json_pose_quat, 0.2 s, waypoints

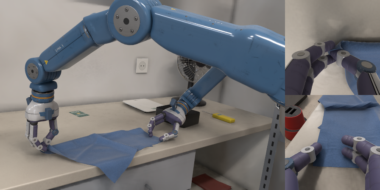R 601 79 20, -14 86 -49, 94 27 19, 33, tips 0 -27 145, 12 23 147, -12 23 147. L 662 477 28, 13 -3 -99, 13 -99 5, 0, tips 0 4 145, 12 -4 148, -12 2 146. Camera -111 730 372, 76 -61 -21, -61 -79 8
{"right": {"position": [0.601, 0.079, 0.020], "rotation": [0.346, -0.482, -0.717, -0.366], "gripper": 0.033, "thumb": [0.000, -0.027, 0.145], "index": [0.012, 0.023, 0.147], "middle": [-0.012, 0.023, 0.147]}, "left": {"position": [0.662, 0.477, 0.028], "rotation": [0.020, 0.996, 0.067, 0.063], "gripper": 0.000, "thumb": [0.000, 0.004, 0.145], "index": [0.012, -0.004, 0.148], "middle": [-0.012, 0.002, 0.146]}}

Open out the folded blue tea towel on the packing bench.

{"right": {"position": [0.607, 0.069, 0.031], "rotation": [0.349, -0.484, -0.717, -0.362], "gripper": 0.030, "thumb": [0.000, -0.025, 0.146], "middle": [-0.012, 0.025, 0.146]}, "left": {"position": [0.663, 0.477, 0.029], "rotation": [0.020, 0.996, 0.068, 0.061], "thumb": [0.000, -0.018, 0.131], "index": [0.012, 0.018, 0.136], "middle": [-0.012, 0.018, 0.136]}}
